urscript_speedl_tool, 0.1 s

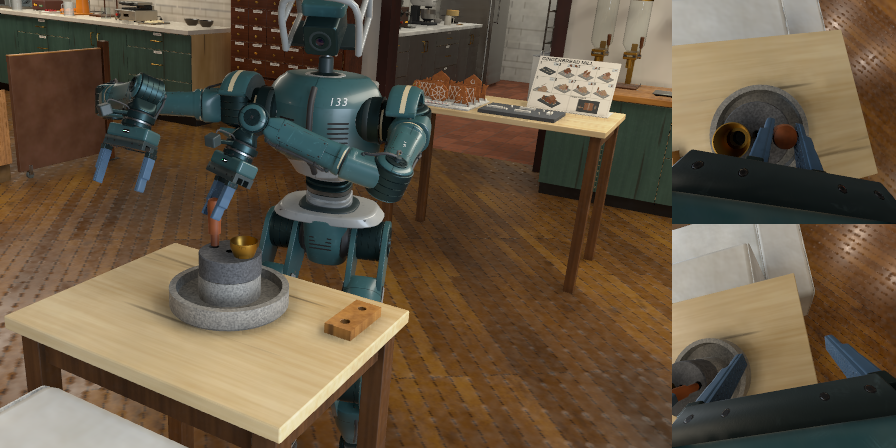R -442 448 1447, -22 89 -41, -88 0 48, 109. L -229 478 1367, -37 88 -30, -62 1 79, 27. Base. Camera 676, 2 34 94, 100 -5 0

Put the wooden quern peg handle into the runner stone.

speedl(in_tool([0.000, 0.000, 0.000, 0.00, 0.00, 0.00]), a=5) # right
rq_move(2) # right
speedl(in_tool([-0.005, 0.005, 0.024, 0.00, 0.00, 0.00]), a=5) # left
rq_move(255) # left
set_base([0.000, 0.000, 0.00])
